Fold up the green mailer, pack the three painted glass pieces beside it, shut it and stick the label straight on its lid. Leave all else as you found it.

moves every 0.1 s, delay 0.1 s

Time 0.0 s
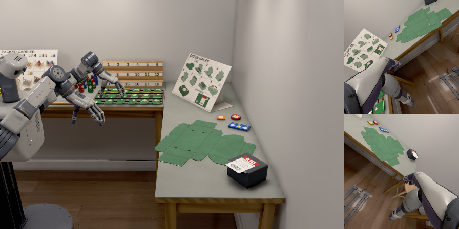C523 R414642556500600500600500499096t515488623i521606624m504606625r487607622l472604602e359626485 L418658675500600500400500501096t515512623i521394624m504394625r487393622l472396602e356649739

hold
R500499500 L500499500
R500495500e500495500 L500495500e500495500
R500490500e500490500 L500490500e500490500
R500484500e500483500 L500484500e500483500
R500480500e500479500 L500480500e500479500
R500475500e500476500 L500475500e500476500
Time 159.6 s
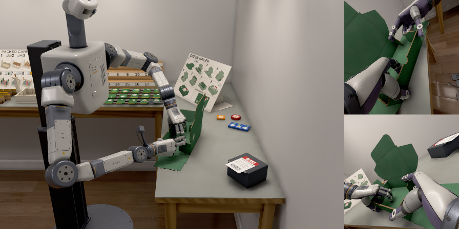C523 R499682590523525594597486479096t516487623i524606624m507607625r490540566l478539559e401668499 L504694625501600500450501587061t515492625i523414625m506417625r490459564l479460558e466625721

L494478501t500504500i500496500r500500502l500500502
L493471502e498484507
Rm496499500 L495465502l500501501e499481507
L500461505500499501500
Rt501500500 L507460510498497502500
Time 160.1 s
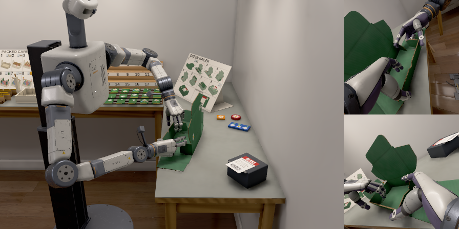C523 R500682590523525594597487479096t514488623i524606624m505608625r490540566l478539559e401668499 L501679626500600500450500587069t515495625i524411625m506411625r490459566l479461560e465617724

Rm497499500 L516462522496494502500
Rm497498500 L526468535493490504500
L533474545491487505500t500490499i500513500m500512500
Rt500501500m497499501 L535479550490487505500
Rm497499501 L532486553489487505500t500489500i500512500m500512500
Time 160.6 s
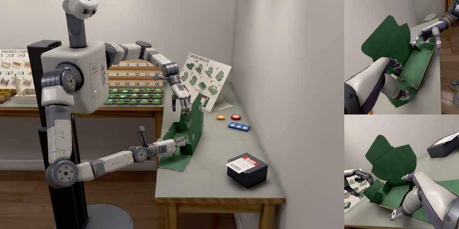C523 R500682590524525594597487479096t515488623i524606624m506607625r490540566l478539559e401668499 L512664641495599489437505578053t515488624i524421625m506420625r490459566l479461559e454607733

Rt500502500 L530494557488488504500t500496500m500505500
Rt501503500 L525506554487490504500t500497500i500504500m500504500
L520518547485492503500t500497500i500502500
Rt501503501m497498500 L514529531484495502500t500496500
L509536515484498500500t500496500i500502500m500502500
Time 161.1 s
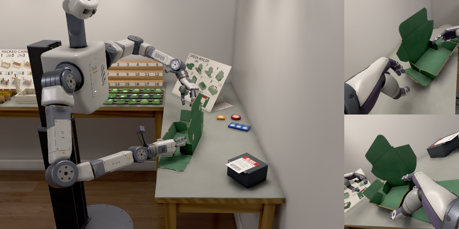C523 R500682590524525594597487479096t516491623i524606624m506607625r490540566l478539559e401668499 L523667663493594467426517565040t515482624i523427625m506427625r490459566l479461559e444603737

Rt500502501 L505539502485501499500t501486498i499508499m500507498r500500497l500499498
Rm498498501 L503541497486502499500t500495500i500503500m500503500r500500499l500499500
L502533496489502498500t500502500i500497500m500498500r500501501l500500501
L501519497t499507501m500495501
Rt499501500 L500506498498500499500
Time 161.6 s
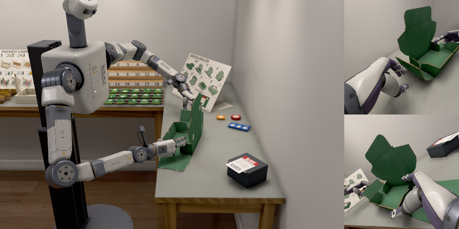C523 R500682589524525594597487479096t516491623i524606624m507607626r490540566l478539559e401668498 L524683662493586449427531561035t515478624i523428625m506428625r491460566l479461560e448611735

L500500499
hold
Rm496498500
hold
L499500500
hold
L499500500
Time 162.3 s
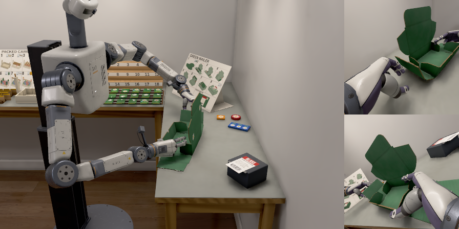C523 R500682589524525594597487479096t515492623i524606624m506606625r490540566l478539559e401668499 L524683662494586449427531561038t515479624i523426625m506426625r491460566l479461560e448611735

hold
hold
Rt500501500
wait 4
Rt500501501
Le497507500
hold
Rt500501500 Le493513500
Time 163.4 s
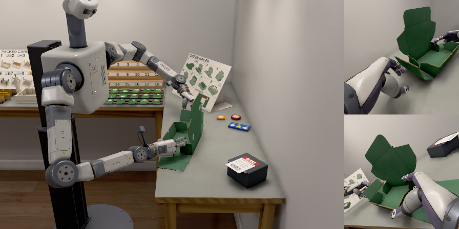C523 R500682589524525594597487479096t515491623i524606624m506606625r490540566l478539559e401668499 L524683662494586449427531561038t515480624i523426625m506426625r491460566l479461560e448611735

R501503500 Le493513500
Le493516499
Le494514499
Le492514499
Le492517498
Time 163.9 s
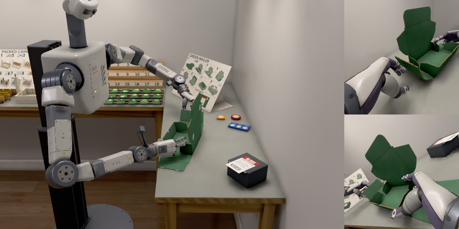C523 R500682590524525594597487479096t515492623i524606624m506606625r490540566l478539559e401668498 L524683662494586449427531561038t515480624i523426625m506426625r491460566l479461560e444617735

Rt501500500 Le491519497
Le491521496
Rm496499501 Le490523495
Le490526493
Le489529491
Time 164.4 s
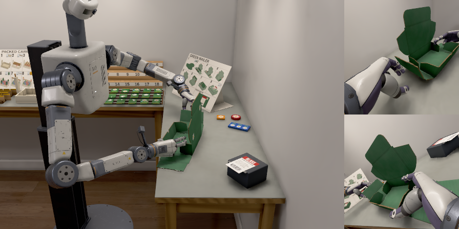C523 R500682590524525594597487479096t516492623i524606624m506607625r490540566l478539559e401668498 L524683662494586449427531561038t515480624i523426625m506426625r491460566l479461560e440626734

Le492523492
Rt500501500
Rm496498500
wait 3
Rt500501501
Rm497499500
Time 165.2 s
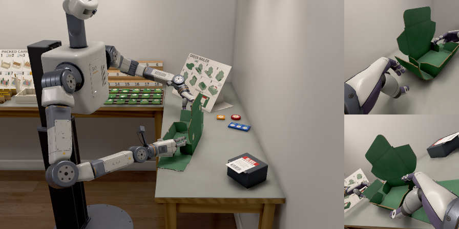C523 R500682590524525594597487479096t516491623i524606624m506606625r490540566l478539559e401668498 L524683662494586449427531561038t515480624i523426625m506426625r491460566l479461560e437634731

hold
Rt500501500
hold
hold
hold
hold
Rm497498500
hold
hold
hold
hold
Rm497499501
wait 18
Rm497498500
hold
hold
hold
hold
hold
Rm497499500
hold
hold
hold
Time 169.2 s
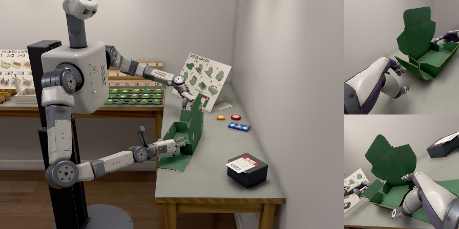C523 R500682590524525594597487479096t516492623i524606624m506607625r490540566l478539559e401668498 L524683662494586449427531561038t515480624i523426625m506426625r491460566l479461560e437634731

Rt501500500
Rm497499501
hold
hold
hold
Rt500501500
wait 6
Rm496498500
hold
hold
Rt500501500
hold
hold
R502503499500500501500t499501501m497499501
R503502499500500500500
R504502499
R503502499500500500500t500501500
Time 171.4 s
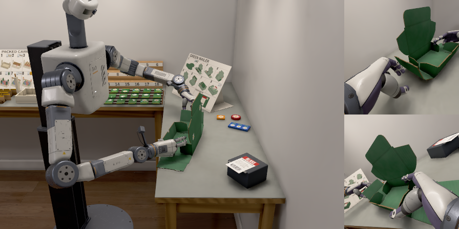C523 R500682589524525594597486479096t515492624i524606624m506606626r490540566l478539559e401668499 L524683662494586449427531561038t515480624i523426625m506426625r491460566l479461560e437634731

Rm497500500
hold
R501502499
Rm498500499
hold
Rm498501499
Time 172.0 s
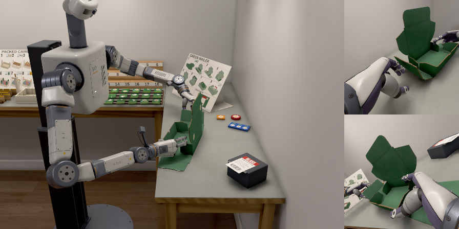C523 R501682589524525594597485479096t516492623i524606624m505605625r490540566l478539559e402668499 L524683662494586449427531561038t515480624i523426625m506426625r491460566l479461560e437634731

hold
Rm499501500
Rm499501500
hold
hold
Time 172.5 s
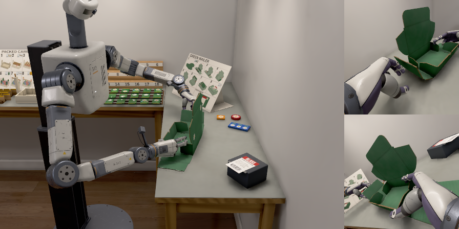C523 R501682589524525594597486479096t516492623i524606624m506606625r490540566l478539559e402668499 L524683662494586449427531561038t515480624i523426625m506426625r491460566l479461560e437634731

hold
Rm499501501
hold
hold
Rm498499500
hold
hold
Rm498499500
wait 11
Rm498499499
hold
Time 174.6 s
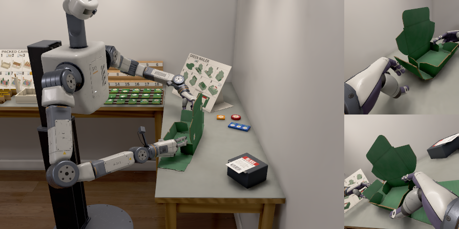C523 R501682589524525594597486479096t516492623i524606624m506606625r490540566l478539559e402668499 L524683662494586449427531561038t515480624i523426625m506426625r491460566l479461560e437634731

hold
Rm498500500
Rm498500501
hold
hold
hold
Rt501500500
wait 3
Rt500501500
hold
hold
Rt499500500
